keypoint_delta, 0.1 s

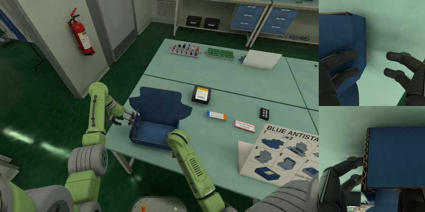R 98 759 354, 8 89 45, -98 -1 19, 4, tips 20 -10 132, 18 10 130, -18 10 129, -18 -11 130. L -190 688 422, 34 94 -7, -92 35 18, 48, tips 18 32 130, 18 -32 131, -18 -32 130, -18 32 131. Base. Head 0 52. Camera 1608, 0 79 62, 100 0 0

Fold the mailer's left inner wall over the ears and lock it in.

R500500500495499500504499498t499520485i499471473m499472473r499529477 L507497499503501500509494497t500500501i500500500m500499500r500500500 B500500500 E501500
